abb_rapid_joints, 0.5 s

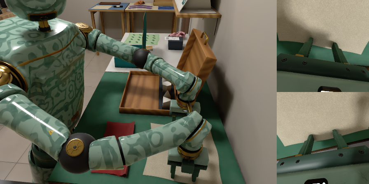R joints 87 17 -67 56 104 -116 -23, 659 -170 794, 0 -1 -100, 99 10 0, 55. L joints 88 5 -71 55 104 -115 0, 633 50 794, 0 -1 -100, -100 -9 0, 55. Torso joints 199. Base. Camera 623 -548 1360, -23 79 -56, 96 28 -1
T_ROB_R: MoveAbsJ [87.0,17.4,-67.2,56.4,104.3,-115.9,-22.6], vmax, fine, tool0;
T_ROB_R: g_MoveTo 55.3;
T_ROB_L: MoveAbsJ [87.9,4.8,-70.8,54.8,104.3,-114.9,-0.4], vmax, fine, tool0;
T_ROB_L: g_MoveTo 55.4;
Set_torso [199.0];
Set_base [0.0,0.0,0.0];

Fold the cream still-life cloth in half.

T_ROB_R: MoveAbsJ [86.8,17.1,-67.2,55.9,104.2,-115.9,-23.7], vmax, fine, tool0;
T_ROB_R: g_MoveTo 31.4;
T_ROB_L: MoveAbsJ [87.6,4.8,-70.9,54.6,103.7,-114.2,0.2], vmax, fine, tool0;
T_ROB_L: g_MoveTo 32.4;
